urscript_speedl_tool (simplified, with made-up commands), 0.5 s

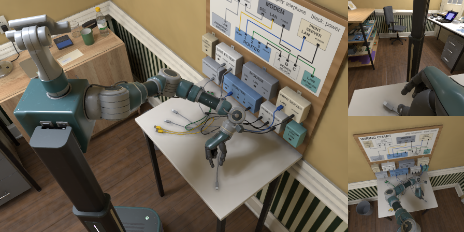R 91 1149 703, 4 82 -56, -99 -3 -12, 10, tips 13 28 124, 17 63 128, 6 44 74, -10 40 65, -22 39 59. Base. Camera 1248, -6 76 65, 100 8 0

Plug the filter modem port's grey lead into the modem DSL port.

speedl(in_tool([-0.025, 0.007, 0.100, 0.04, -0.03, 0.01]), a=5)
rq_move(218)
set_thumb([0.002, 0.003, 0.001])
set_index([-0.001, -0.003, -0.001])
set_middle([0.000, 0.000, 0.000])
set_ring([0.000, 0.000, 0.000])
set_little([0.000, 0.000, 0.000])
set_base([0.000, 0.000, 0.000])
